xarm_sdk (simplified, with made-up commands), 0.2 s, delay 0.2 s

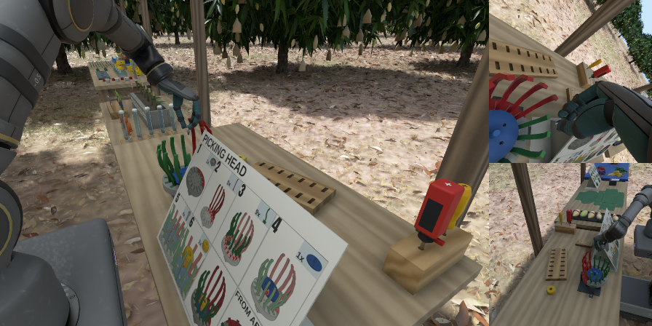R 397 354 258, -6 -7 -100, 77 -64 0, 4, tips 13 30 105, 21 45 106, 6 49 105. Base. Camera 210 -277 479, 43 78 -46, 87 -49 0
arm.set_servo_cartesian([397.3, 353.9, 258.4, 179.8, 5.2, 50.3])
arm.set_gripper_position(46)
arm.move_thumb(12.6, 30.1, 104.9)
arm.move_index(20.7, 45.0, 106.0)
arm.move_middle(5.7, 49.0, 105.0)
base.move(0.0, 0.0, 0.0)

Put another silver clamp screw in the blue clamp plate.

arm.set_servo_cartesian([380.3, 385.5, 158.0, 180.1, 5.1, 51.3])
arm.set_gripper_position(0)
arm.move_thumb(13.0, 31.9, 104.1)
arm.move_index(20.3, 43.7, 105.5)
arm.move_middle(5.6, 48.1, 104.6)
base.move(0.0, 0.2, 0.0)
